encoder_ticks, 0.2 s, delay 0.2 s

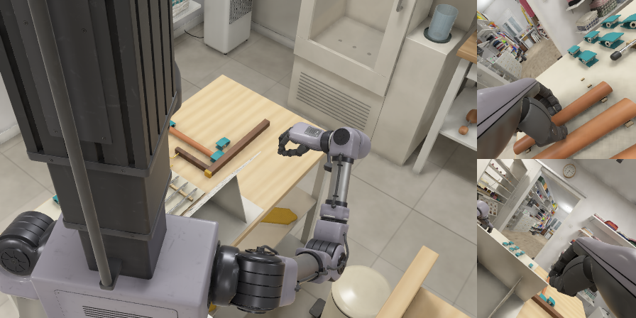R joints 39 27 88 87 -90 -49, 602 -249 1143, 17 47 -86, 29 81 50, 0, tips 15 41 123, 21 51 125, 5 49 125, -12 41 60, -27 39 55. L joints -19 3 108 -31 -73 67, 331 371 825, 0 -1 -100, -49 -87 1, 28, tips 15 -25 124, 22 -68 125, 5 -68 125, -11 -40 66, -27 -38 60. Torso joints 533. Base. Camera -479 -221 2231, 68 6 -73, 15 -99 5
2493,2356,3048,3039,1026,1490,0,15,41,123,21,51,125,5,49,125,-12,41,60,-27,39,55,1833,2080,3279,1700,1219,2807,28,15,-25,124,22,-68,125,5,-68,125,-11,-40,66,-27,-38,60,533,0,0,2048

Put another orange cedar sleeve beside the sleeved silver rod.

2493,2356,3048,3039,1026,1490,0,16,44,123,21,49,124,5,48,124,-12,41,60,-27,39,55,1832,2080,3280,1699,1220,2807,21,15,-29,124,22,-64,125,5,-64,125,-11,-40,66,-27,-37,59,533,0,0,2048
